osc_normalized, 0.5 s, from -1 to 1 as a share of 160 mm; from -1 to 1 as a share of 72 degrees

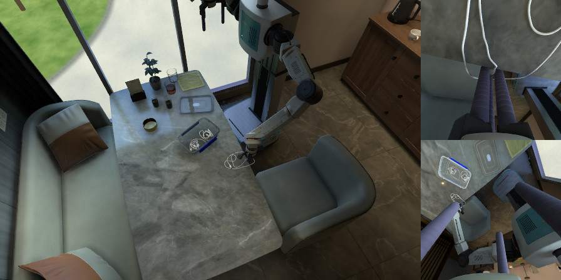R 426 37 1438, 0 0 -100, 0 -100 0, 116. L 461 540 741, 0 0 -100, 24 -97 0, 12. Camera 1035 1132 2218, -25 -49 -84, -86 51 -5

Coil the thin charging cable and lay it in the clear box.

[0.003, -0.001, -0.001, 0.000, 0.000, 0.000, -1.00, -0.010, -0.005, 0.173, 0.000, 0.000, 0.000, 0.88]
